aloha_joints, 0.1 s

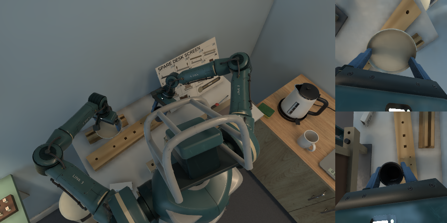R joints 107 44 -128 102 -48 45 110, 433 -123 187, -11 52 -84, 98 21 0, 53. L joints 101 26 -111 86 -79 75 2, 507 113 205, 0 0 -100, 82 57 0, 103. Torso joints 488. Base. Camera -92 173 1220, 42 -29 -86, -56 -83 0
[1.758, 0.449, -1.938, 1.508, -1.378, 1.304, 0.035, 0.93, 1.867, 0.763, -2.233, 1.788, -0.839, 0.791, 1.915, 0.48, 0.488, 0.000, 0.000, 0.000]

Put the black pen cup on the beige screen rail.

[1.757, 0.446, -1.937, 1.508, -1.381, 1.300, 0.038, 0.96, 1.858, 0.929, -2.184, 1.797, -0.879, 0.940, 1.806, 0.39, 0.488, 0.000, 0.000, 0.000]
